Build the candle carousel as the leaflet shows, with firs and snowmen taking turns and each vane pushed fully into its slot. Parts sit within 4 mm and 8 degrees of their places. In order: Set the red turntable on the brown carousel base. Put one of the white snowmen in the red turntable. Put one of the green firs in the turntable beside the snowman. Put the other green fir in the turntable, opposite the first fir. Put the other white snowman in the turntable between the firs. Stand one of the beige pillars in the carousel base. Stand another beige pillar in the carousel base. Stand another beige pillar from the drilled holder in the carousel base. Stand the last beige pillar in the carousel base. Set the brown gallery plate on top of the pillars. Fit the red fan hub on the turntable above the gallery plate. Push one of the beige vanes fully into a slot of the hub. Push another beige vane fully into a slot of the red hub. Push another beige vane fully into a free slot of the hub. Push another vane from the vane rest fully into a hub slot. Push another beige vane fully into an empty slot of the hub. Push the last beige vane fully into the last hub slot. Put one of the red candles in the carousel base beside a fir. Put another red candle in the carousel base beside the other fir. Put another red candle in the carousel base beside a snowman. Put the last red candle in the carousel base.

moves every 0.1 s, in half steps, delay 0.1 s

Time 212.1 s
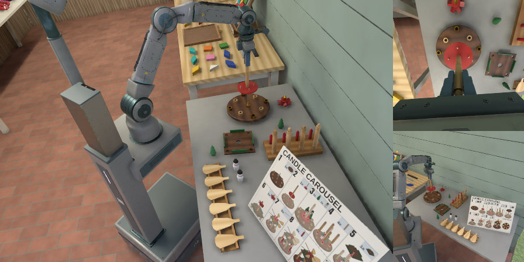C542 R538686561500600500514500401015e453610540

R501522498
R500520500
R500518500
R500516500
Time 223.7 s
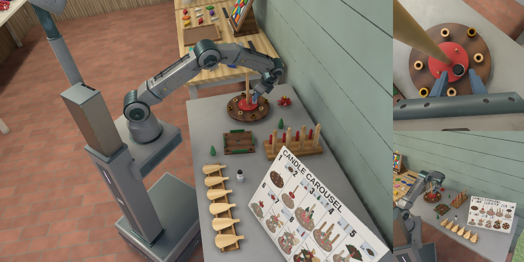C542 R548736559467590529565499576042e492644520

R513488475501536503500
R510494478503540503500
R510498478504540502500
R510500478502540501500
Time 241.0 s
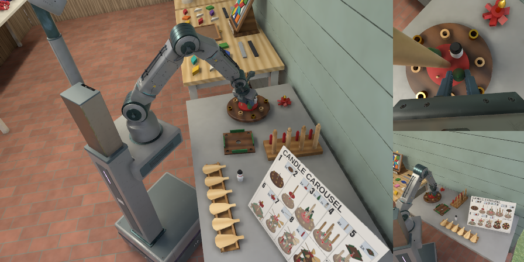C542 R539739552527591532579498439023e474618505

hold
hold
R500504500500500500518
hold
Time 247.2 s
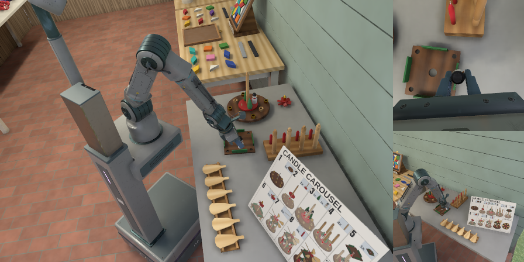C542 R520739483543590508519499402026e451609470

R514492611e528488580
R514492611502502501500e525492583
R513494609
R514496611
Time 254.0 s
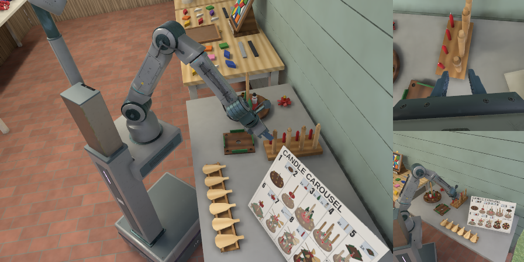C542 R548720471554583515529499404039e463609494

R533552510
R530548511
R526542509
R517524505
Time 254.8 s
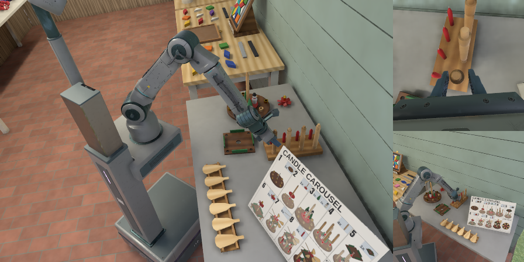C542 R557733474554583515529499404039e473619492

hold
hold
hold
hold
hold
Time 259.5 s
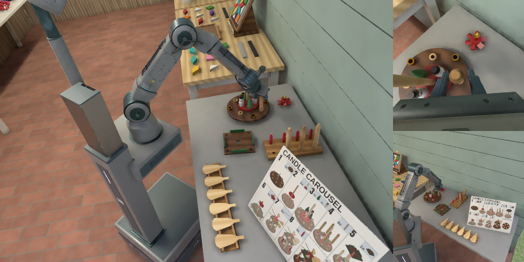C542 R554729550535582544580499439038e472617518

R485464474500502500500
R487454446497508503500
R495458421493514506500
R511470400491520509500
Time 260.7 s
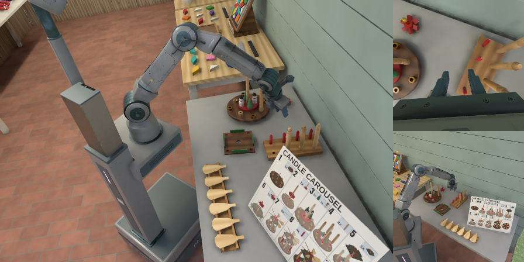C542 R569716497532593517550499413038e475619515

R556492393493526512500
R549492410495524511500
R540496430496520509500
R527516459498512505500
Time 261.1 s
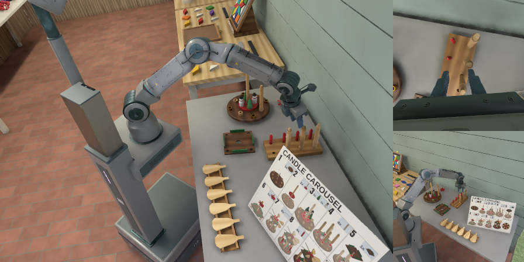C542 R580714477525596509534499406038e486632508

R519538487
R516560503
R519572506
R517568505
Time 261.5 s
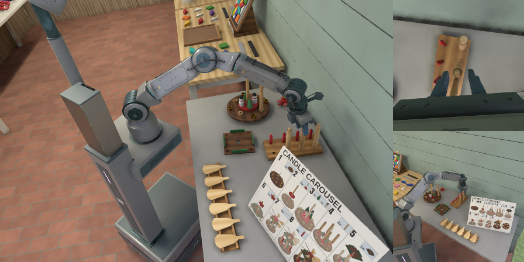C542 R584723474524597507531499405038e492641505

R511552505e517534505
R505526502e510520507
Re503506503
hold
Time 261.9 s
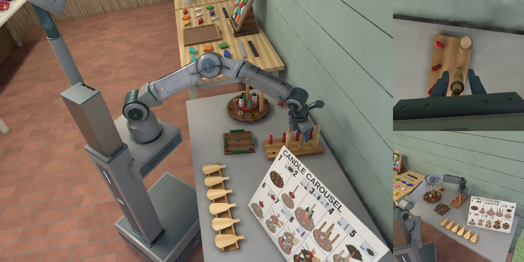C542 R586732475524597507531499405038e495648505

hold
hold
R500500500500500500462
hold
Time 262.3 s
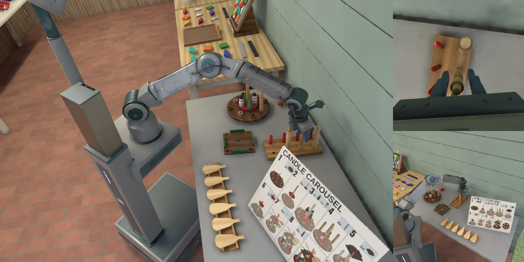C542 R586732475524597507531499405036e495648505

hold
hold
R500498500
R500484500
R499468502
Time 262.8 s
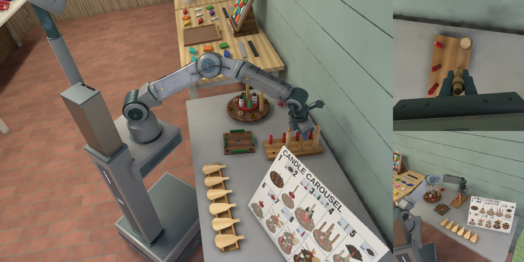C542 R586732475524597507531499405017e495648505

R496454505
R491446516
R477440538500498500500
R463438564
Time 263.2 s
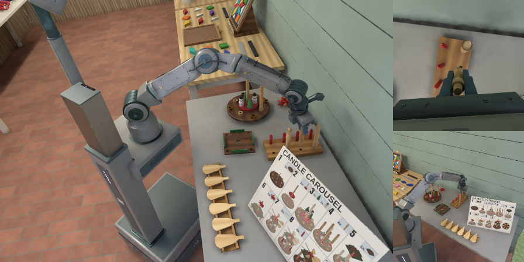C542 R585722477524597507531499405017e493643506

R458448586500496500500
R459462598499496502500
R467478605499496502500
R473486611
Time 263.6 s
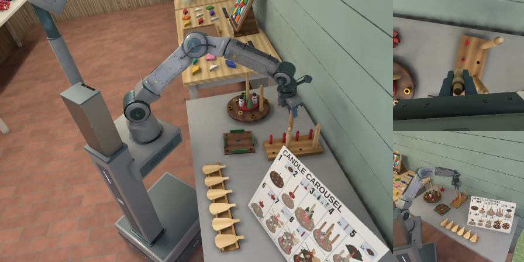C542 R577712495524597507533499406017e484630517

R477494612500496500500e468482562
R479500613
R480506614500496500500
R479508611
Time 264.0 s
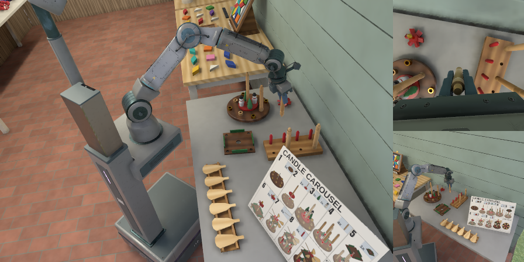C542 R572711518524597508535499406017e477625529

R478512610502498501500
R475514611502496501500
R469516609
R465518609
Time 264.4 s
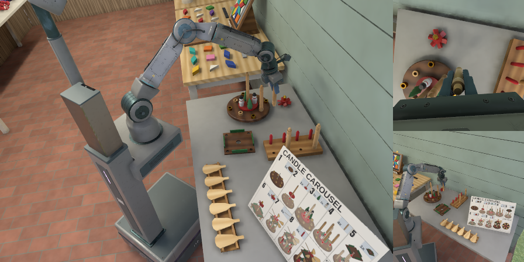C542 R567714541524597509537500407017e472625540

R459518607500498500500e467504555
R454520604500496500500e463504554
R448520597e461500548
R447518590500498500500
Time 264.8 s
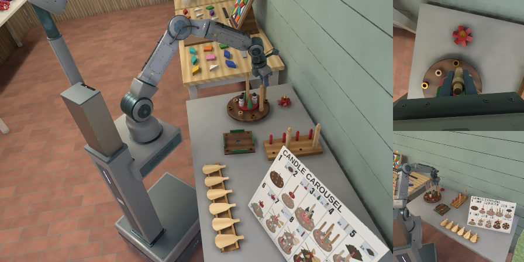C542 R559718563524597510539499408017e465625550

R456514570
R467510549
R483504523
hold
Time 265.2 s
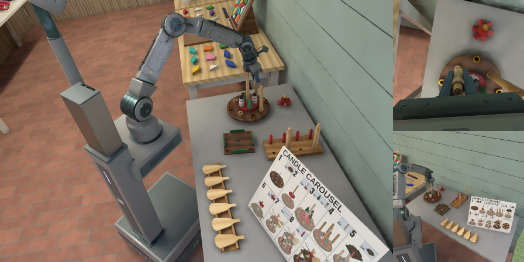C542 R551721576524597510540499408017e459625557

hold
hold
R500510500
R499518502
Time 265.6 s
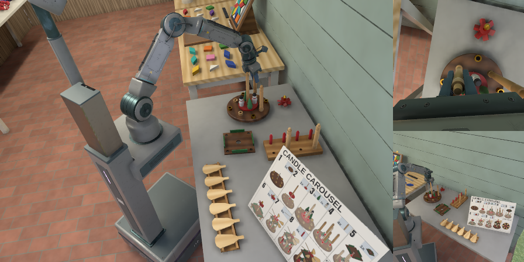C542 R550721576524597510540500408017e458625558

R500522500
R500518500
R501518498
R500516500
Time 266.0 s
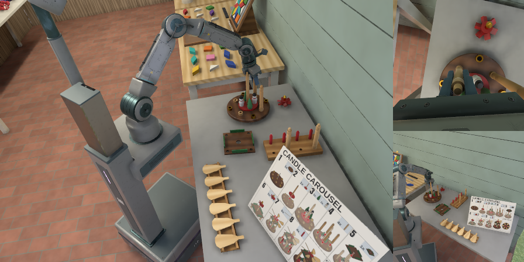C542 R550725577524597510540500408017e459626558

R498510499
R498504499
hold
R500502500
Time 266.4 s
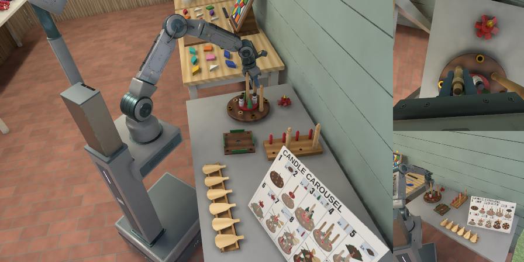C542 R550727576524597510540499408017e460627559

R500502500500500500520
hold
hold
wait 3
R495478498
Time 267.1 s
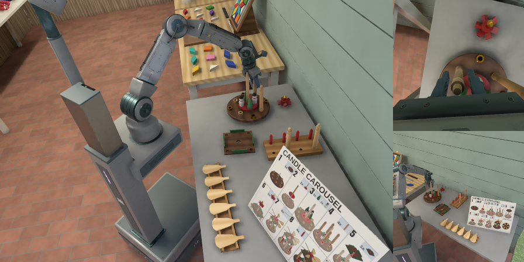C542 R550727576524597510540499408037e460627559

R489452495
R487420490501502498500
R490404483501504498500
R498410464501508498500e468462477
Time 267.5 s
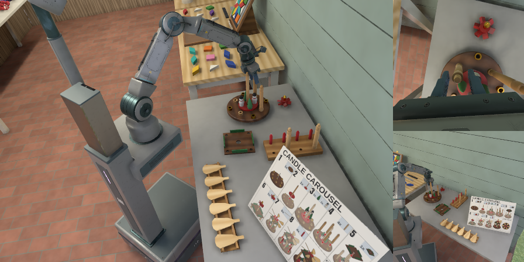C542 R548718575525596510539500408037e456622556

R508432442502510496500
R517460416502512495500
R522478392502514495500
R522494381500514496500
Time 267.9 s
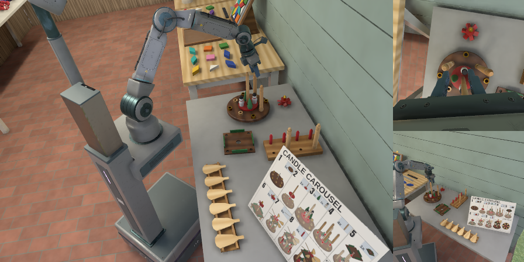C542 R549703565528596510533500406037e451615550

R522504381500512496503
R521510383501510494500
R522512381502510495500
R519516382502510496500
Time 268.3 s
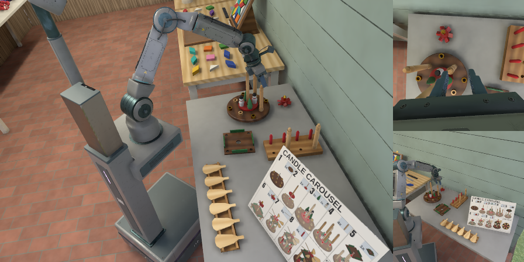C542 R554703540532594507525499403040e455612541

R519518382500510496500e530504461
R519518382500510496500
R519518382500512496500
R519520382500512496500
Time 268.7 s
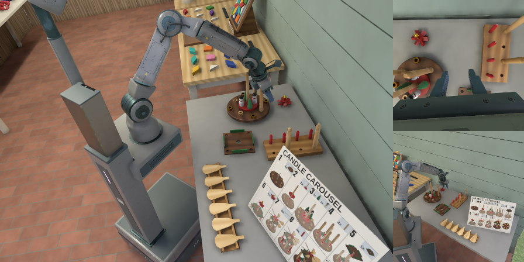C542 R558707515535593506518499402040e461612532

R519520382501510494500
R519518382501510494500
R519520384500510496500
R516518400500508496500
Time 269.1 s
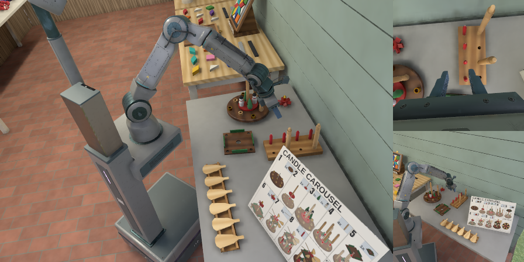C542 R562711490539592503510499400040e468614521

R513516421500506496500
R514526454
R519540482500502500500
R527560499e539540500
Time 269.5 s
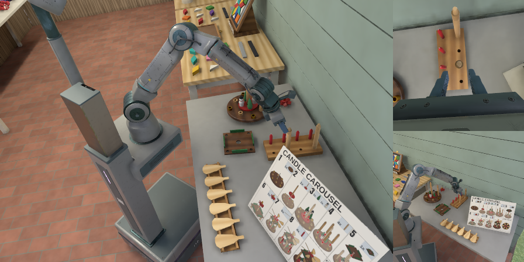C542 R565715474541591501505499400040e474618512

R530568502
R528562501
R522546501
R511526500
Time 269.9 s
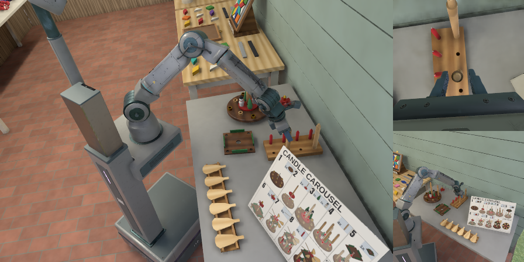C542 R571728474541591501505499400040e482627511

hold
hold
hold
R500500500500500500460
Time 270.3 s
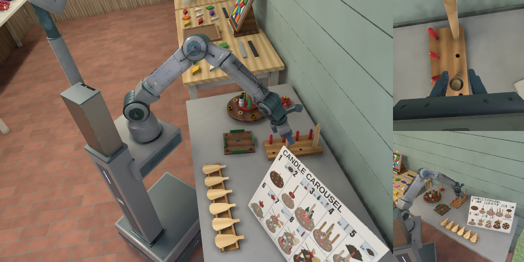C542 R572731474541591501505499400040e484629510

hold
hold
R500498500
R500496500
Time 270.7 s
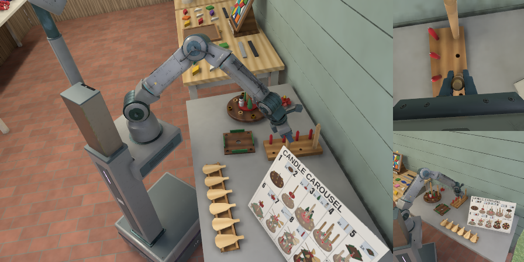C542 R572731474541591501505499400018e484629510

R500484500
R499468502
R497450507
R490440517
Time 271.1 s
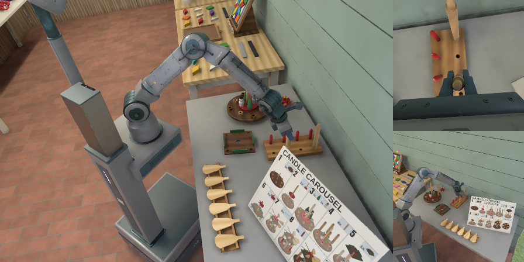C542 R572727474541591501505499400018e483628511

R476436544500498500500
R461434568
R449442587500498500500
R444454593500496500500e430452554
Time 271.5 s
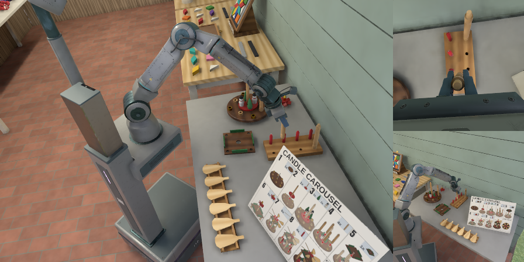C542 R566714484541591502506499400018e475619516

R440470596e430458550
R437480599e429460543
R433488597499498502500e431464537
R433494597499496502500e433470534
